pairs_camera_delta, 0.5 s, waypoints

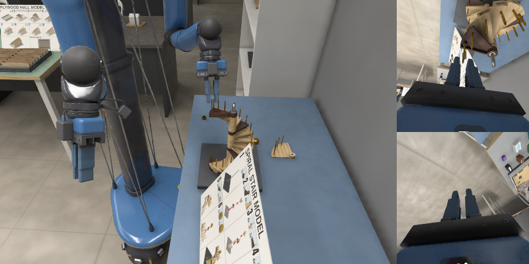R -243 88 567, -7 98 17, 73 16 -66, 16. L 47 -109 893, 5 98 16, 100 -6 5, 16. Base. Camera 1544, -2 -77 -64

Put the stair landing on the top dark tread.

R: position x=+0 y=+0 z=+0 | L: position x=+71 y=-31 z=+13 rotation rx=+4.4 ry=-2.2 rz=-1.0
